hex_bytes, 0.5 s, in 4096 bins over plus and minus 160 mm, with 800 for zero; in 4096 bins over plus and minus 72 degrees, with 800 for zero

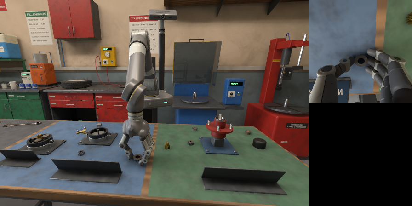R -78 387 546, 0 100 0, 98 0 -20, 36, tips 0 -29 175, 30 27 177, 0 30 178, -30 27 177. Base. Camera 1261, 0 26 96, 100 1 0

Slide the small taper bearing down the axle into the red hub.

89F945533800800800DE480082A8018007DE7FE8007B97F68007DD802800800800
